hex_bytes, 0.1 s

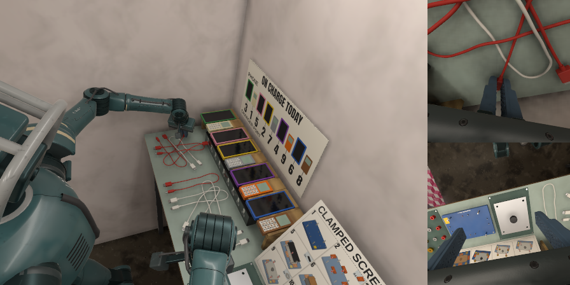R 32 598 222, 0 100 0, -33 0 94, 110. L -64 851 988, 10 94 34, -96 0 28, 8. Base. Camera 866, 6 67 74, 100 -9 0

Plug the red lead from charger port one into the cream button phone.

8008008008008008000007F57FD7DB800800800FFF800800800
